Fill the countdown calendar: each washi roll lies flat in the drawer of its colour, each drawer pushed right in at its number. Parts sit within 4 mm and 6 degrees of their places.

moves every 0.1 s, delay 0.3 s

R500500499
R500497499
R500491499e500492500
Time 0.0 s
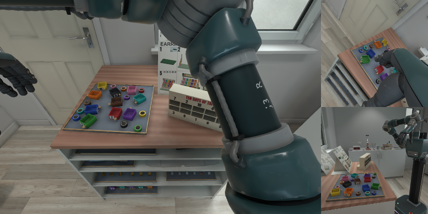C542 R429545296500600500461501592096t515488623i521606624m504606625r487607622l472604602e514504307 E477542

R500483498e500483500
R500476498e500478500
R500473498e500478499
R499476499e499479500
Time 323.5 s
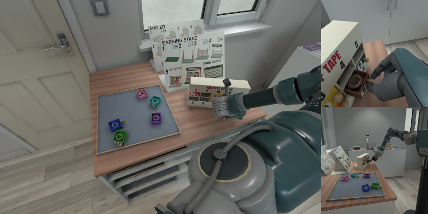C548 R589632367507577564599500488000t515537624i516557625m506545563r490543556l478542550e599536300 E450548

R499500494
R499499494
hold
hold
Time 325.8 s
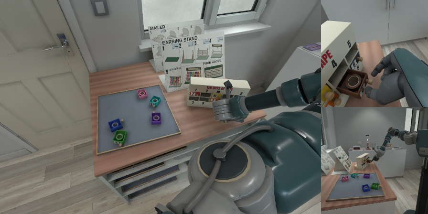C548 R588631362507577564599500488013t515527624i515566625m507543574r490540564l479539559e599535299 E450548

R455492506e493518521
R447493511e487523530
R445493512
R447493512
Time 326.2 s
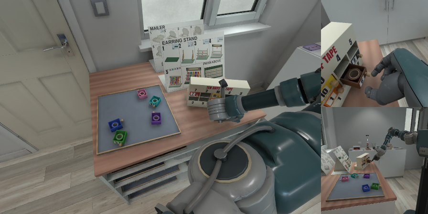C548 R579627360507577564599500488013t515527624i515566625m507543574r490540566l479539559e599535299 E450548

R452492514
R464493520
R477494524
R488495521
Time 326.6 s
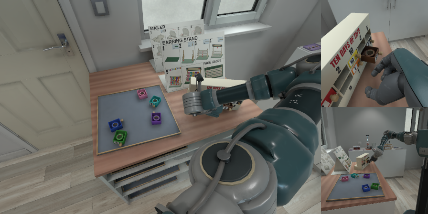C548 R558624365507577563599500488013t515527624i515566625m507543574r490540566l479539559e593544312 E450548

R494496515500500500500
R498497507
hold
hold
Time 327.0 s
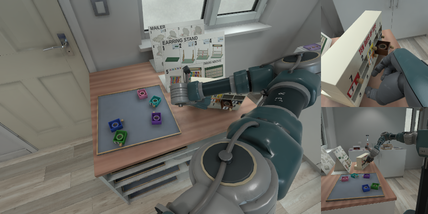C548 R549622374508577563599500488013t515527624i515566625m507543574r490540566l479539559e586550320 E450548

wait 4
R501499498
hold
hold
R500500499
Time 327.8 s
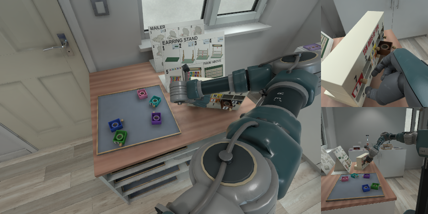C548 R548622376508577563599500488013t515527624i515566625m507543574r490540566l479539559e586550320 E450548

hold
R500500500
R499500501
R499501502
R500502504
R501502506
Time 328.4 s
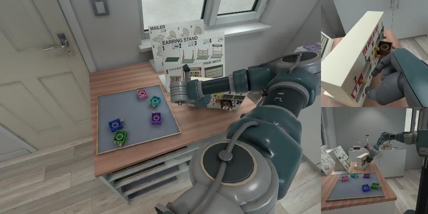C548 R549622376508577563599500488013t515527624i515566625m507543574r490540566l479539559e586550320 E450548

R500502507
R500502506t500505500i500495500
R500501504
R500500501t500505500i500495500
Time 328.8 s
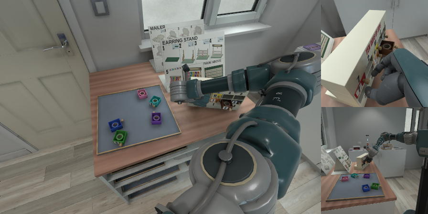C548 R549623378508577563599500488013t515527624i515566625m507543574r490540566l479539559e585550321 E450548

Rt500505500i501494500
Rt500504500i501494500
Rt500504500i501494500
Rt500502499i500498499
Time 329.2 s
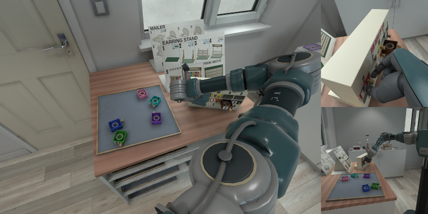C548 R549624380508577563599500488006t515532624i515562626m507543574r490540566l479539559e584551322 E450548

Rt501512496i502488495m500500499r500500498l500501499
Rt502522491i504479490m500500497r500500497l501500497
Rt503528488i505473487r500500497l501500497
Rm500500497r500500497l501500497
